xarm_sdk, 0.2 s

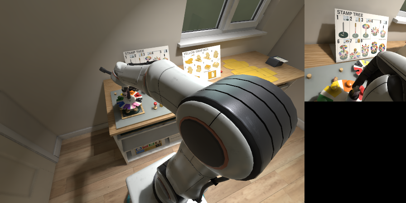R 597 8 185, 24 20 -95, 66 -76 1, 22, tips 21 36 176, 21 97 178, 9 61 103, -14 57 94, -30 56 84. Camera 13 121 688, 62 -31 -72, -44 -90 0
arm.set_servo_cartesian([597.3, 8.5, 184.8, 179.5, -18.4, 41.1])
arm.set_gripper_position(134)
arm.move_thumb(20.9, 36.2, 176.5)
arm.move_index(21.4, 97.3, 178.4)
arm.move_middle(9.2, 60.8, 103.5)
arm.move_ring(-14.0, 57.2, 93.7)
arm.move_little(-30.2, 55.7, 84.1)

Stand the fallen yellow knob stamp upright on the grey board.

arm.set_servo_cartesian([595.3, 5.8, 190.1, 179.5, -18.4, 41.1])
arm.move_thumb(21.1, 36.0, 176.5)
arm.move_index(21.4, 96.9, 177.5)
arm.move_middle(9.2, 61.9, 105.6)
arm.move_ring(-14.0, 57.3, 93.5)
arm.move_little(-29.8, 55.7, 84.3)
